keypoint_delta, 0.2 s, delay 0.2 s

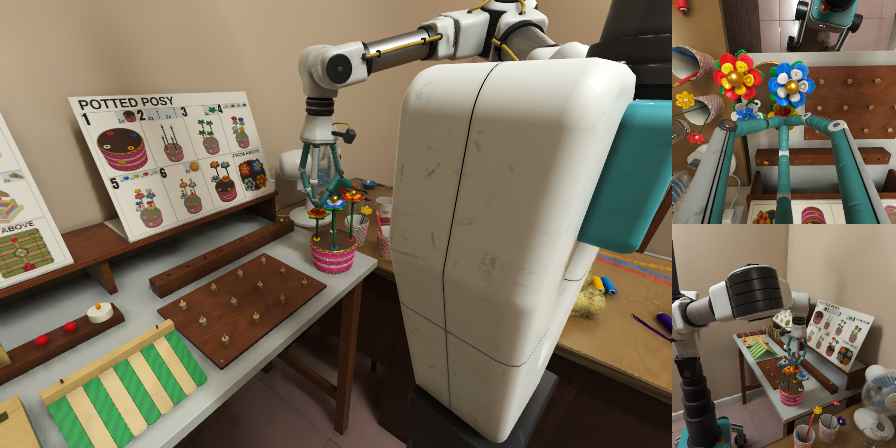R -32 290 681, -1 100 1, -93 0 -38, 0, tips 0 -6 199, 5 3 199, -6 3 199. Base. Camera 459, 2 45 89, 100 -4 0

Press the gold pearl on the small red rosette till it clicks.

R499509501501500499501500499t500503499i494496498m510496496 B500500500
